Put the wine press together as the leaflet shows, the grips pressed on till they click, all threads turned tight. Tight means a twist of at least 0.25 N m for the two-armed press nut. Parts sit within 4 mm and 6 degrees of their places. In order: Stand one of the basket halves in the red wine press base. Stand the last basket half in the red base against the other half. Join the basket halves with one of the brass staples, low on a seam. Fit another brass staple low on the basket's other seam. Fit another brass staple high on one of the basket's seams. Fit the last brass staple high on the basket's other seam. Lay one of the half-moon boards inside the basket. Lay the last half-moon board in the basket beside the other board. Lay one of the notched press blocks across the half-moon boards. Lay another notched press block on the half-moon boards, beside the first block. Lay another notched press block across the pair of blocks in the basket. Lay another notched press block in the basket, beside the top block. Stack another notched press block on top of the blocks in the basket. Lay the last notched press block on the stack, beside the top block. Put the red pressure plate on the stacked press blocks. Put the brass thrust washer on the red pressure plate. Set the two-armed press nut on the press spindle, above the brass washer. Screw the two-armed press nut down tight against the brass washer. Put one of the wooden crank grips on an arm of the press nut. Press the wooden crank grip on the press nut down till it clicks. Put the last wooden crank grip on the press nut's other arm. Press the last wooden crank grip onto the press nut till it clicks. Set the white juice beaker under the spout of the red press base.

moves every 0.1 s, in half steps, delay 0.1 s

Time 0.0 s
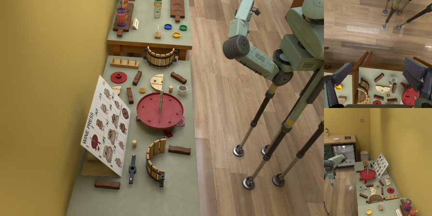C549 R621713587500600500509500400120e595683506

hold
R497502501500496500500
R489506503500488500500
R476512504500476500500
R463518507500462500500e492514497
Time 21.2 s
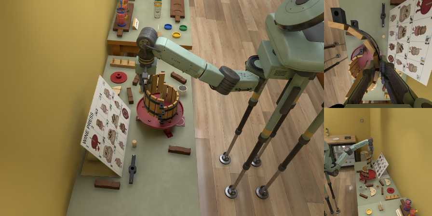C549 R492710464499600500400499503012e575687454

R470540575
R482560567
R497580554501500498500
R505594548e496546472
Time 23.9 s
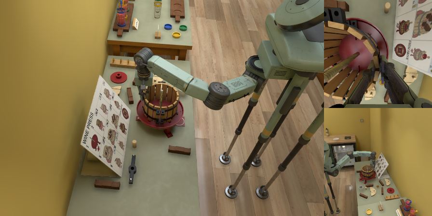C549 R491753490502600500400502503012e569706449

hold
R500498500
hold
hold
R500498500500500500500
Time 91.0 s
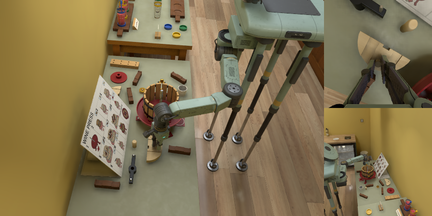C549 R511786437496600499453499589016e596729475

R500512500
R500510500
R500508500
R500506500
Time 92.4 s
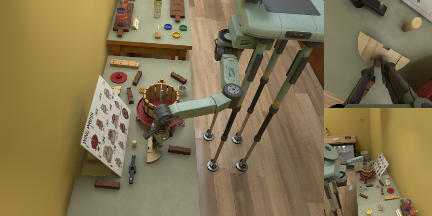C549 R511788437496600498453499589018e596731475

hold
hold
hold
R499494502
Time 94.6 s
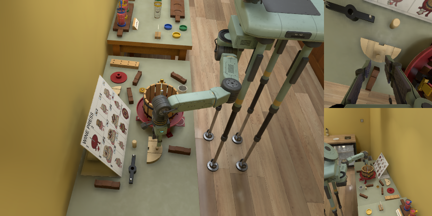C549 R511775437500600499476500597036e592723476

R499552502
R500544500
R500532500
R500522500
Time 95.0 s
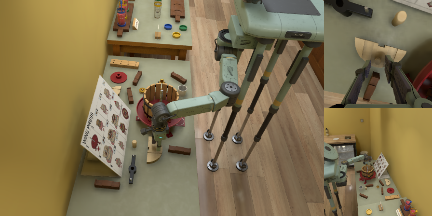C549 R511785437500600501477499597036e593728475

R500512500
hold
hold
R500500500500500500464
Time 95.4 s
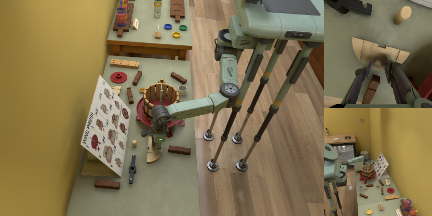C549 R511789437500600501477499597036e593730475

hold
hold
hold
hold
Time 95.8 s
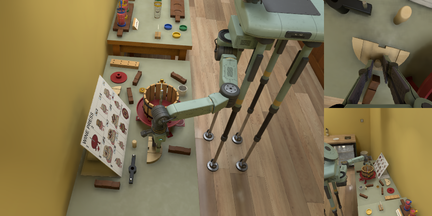C549 R511789437500600501477499597021e593730475

hold
hold
hold
hold
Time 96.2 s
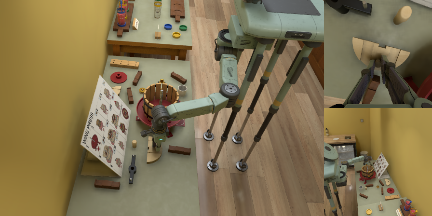C549 R511789437500600501477499597016e593730475

hold
R500486500
R500472500
R493454500
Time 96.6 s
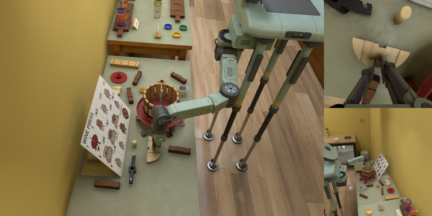C549 R511788437500600501477499597016e593730475

R484444499
R467438496
R458436495
R469418497
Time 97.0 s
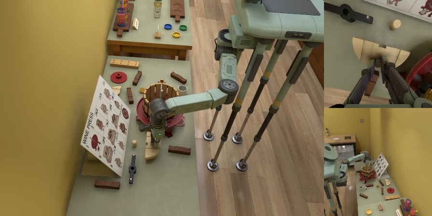C549 R508777437500600501477499597016e588724476

R488396500
R500386500
R501386498
R500392500
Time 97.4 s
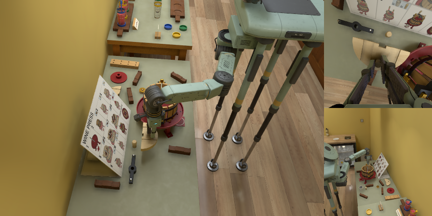C549 R504756436500600501477499597016e581713480

R502392504
R507404516
R513422529
R522444544
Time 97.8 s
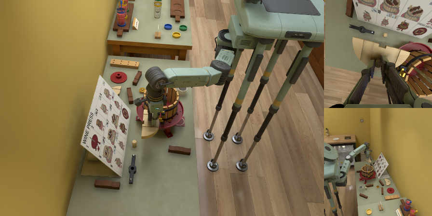C549 R504733438500600501477499597016e576702484

R530458561
R539478578
R545492591e583504483
R549502599
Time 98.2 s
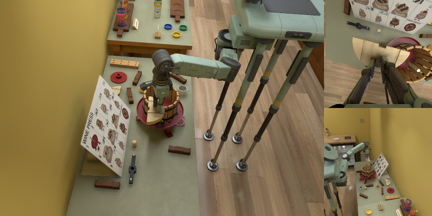C549 R510724450500600499477500597016e588697483

R549506603
R549506603
R548506601
R544508593
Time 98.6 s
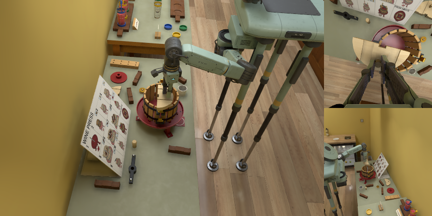C549 R521724472500600499477501597016e604698481

R537514581
R516530550
R497542520
R490540501
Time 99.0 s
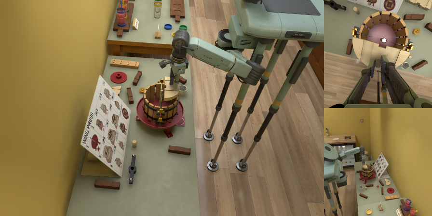C549 R528728488500600500477500597016e613699481

R493530500
R496514502
hold
hold
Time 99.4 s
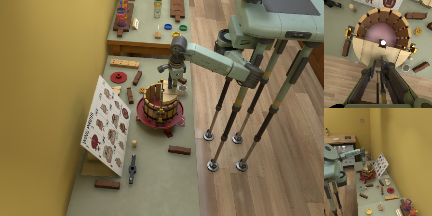C549 R527734489500600501477499597016e612702480

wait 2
R498502499
R497504498497500501500
R496512500e502498501
R497522501e508494503
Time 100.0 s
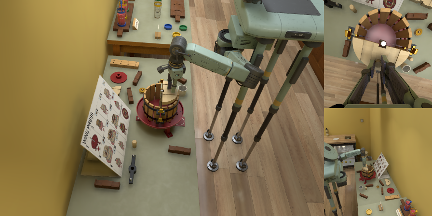C549 R526735489500600500477500597016e612702480

R500534500e514492504
R503546499e513502501
R500552500e512516496
R500552500502500501500
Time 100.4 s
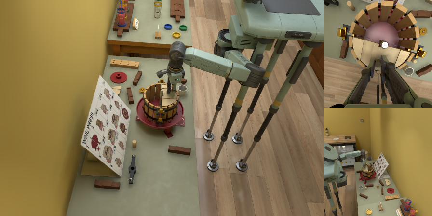C549 R526744489500600499477501597016e614701480

R500552500
R500552500
R500552500
R500550500
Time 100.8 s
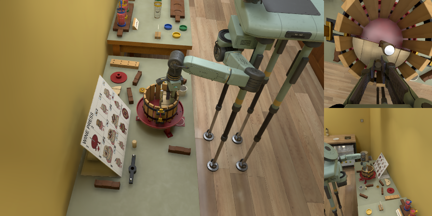C549 R526755489500600500477500597016e615706479

R500542500
R501534498
R500528500
R500524500
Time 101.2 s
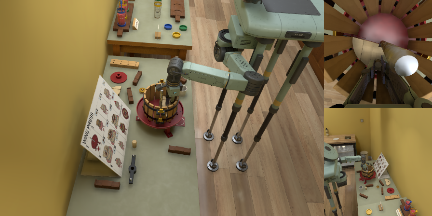C549 R526764488500600500477500597016e616711478

R500518500
R500512500
hold
hold
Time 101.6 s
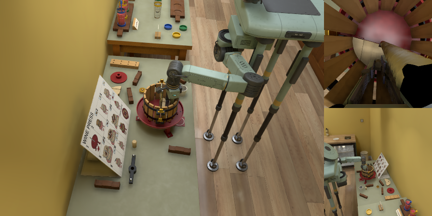C549 R526767488499600500477500597016e616713477

R500504500500500500510
R500504500500500500505
hold
hold
R500496500
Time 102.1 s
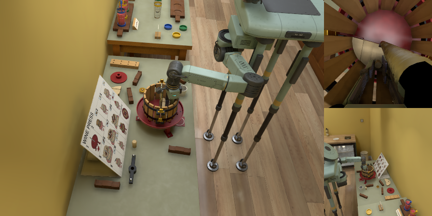C549 R526768488499600500477500597021e616713477

R500486500
R500472500
R500448500
R500426500
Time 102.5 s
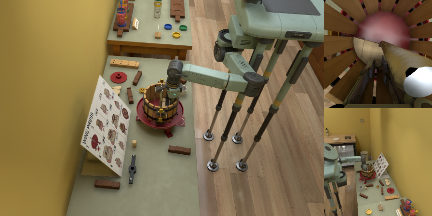C549 R526765489499600500477500597021e616712478

R502416501
R499412502500500500515
R493416507500502500500
R484420518501506498500
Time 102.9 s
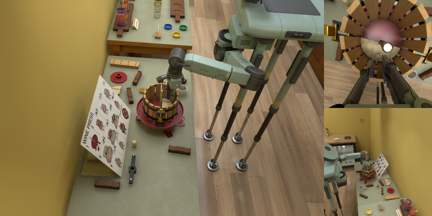C549 R526748489499600500477500597022e615704480

R462434542501516498500
R441450565498524499500
R429462573498528499500e410482508
R426474570500530500500e404498507
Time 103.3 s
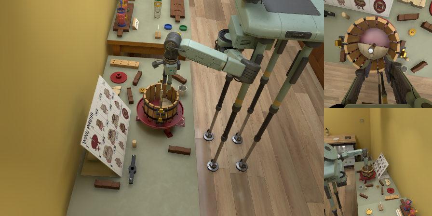C549 R518733497500600500487500599036e605696482

R420494561502530501500e403508508
R415516551500530500500
R412538540500528500500
R409554533500528500500
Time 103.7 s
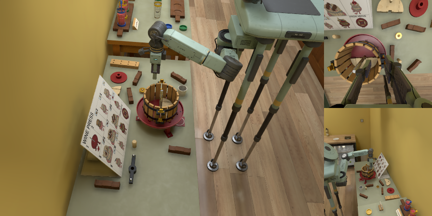C549 R502731510500600500510500600036e584696484

R409562529499530502500
R408564528501530503500
R408564528501528503500
R405566528499528502500
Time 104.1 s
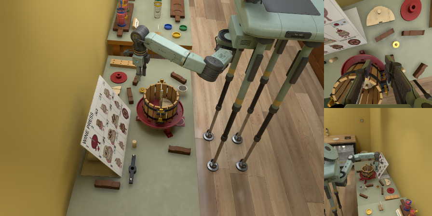C549 R482743517501600500531500595036e565702489

R408564528499530502500
R408566528499530502500
R406566526499530502500
R406566526499528502500
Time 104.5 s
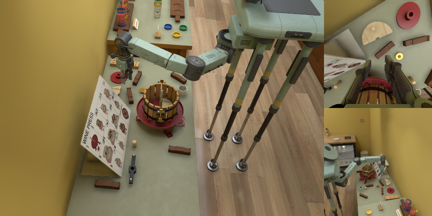C549 R462757524501600500551499586036e547710498

R415560523500526504500
R425552519500524504500
R448536512499516502500
R467524508499510502500
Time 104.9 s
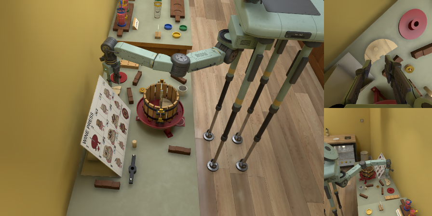C549 R444769529501600500567499575036e532717512

R483510501
hold
hold
hold
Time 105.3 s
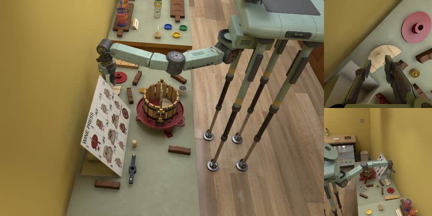C549 R439772531500600500570500571036e528719517

hold
R500512500
R502526501
R502544501500502500500
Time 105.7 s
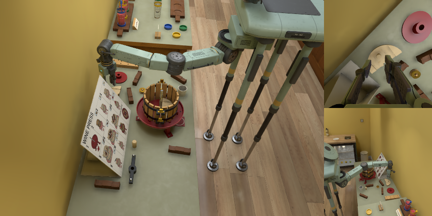C549 R440774531500600500570500572036e528720517

R502554501
R502552501
R502544501
R500532500
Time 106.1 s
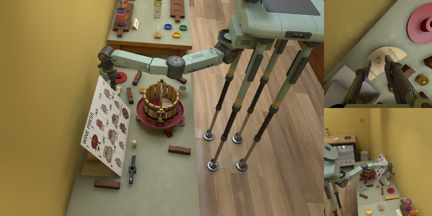C549 R440785531500600500571500571036e529725516

R500522500
hold
hold
hold
